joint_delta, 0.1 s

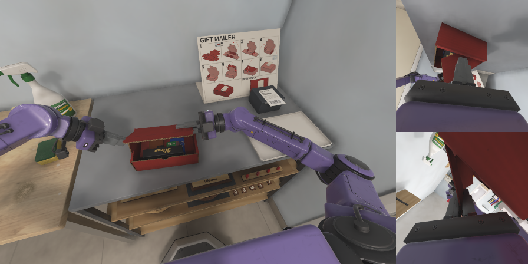R joints 45 52 125 108 -27 -47 -116, 486 -30 122, 8 99 -9, -62 -2 -78, 10. L joints 121 68 58 114 -36 -61 -31, 485 170 111, 13 -63 -76, 98 20 0, 0. Torso joints 678. Base. Head -12 51. Camera 125 -17 549, 61 -13 -78, -21 -98 0

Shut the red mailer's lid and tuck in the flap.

R496499503499504497495496 L571493516479562390556515 B500500500 E501500
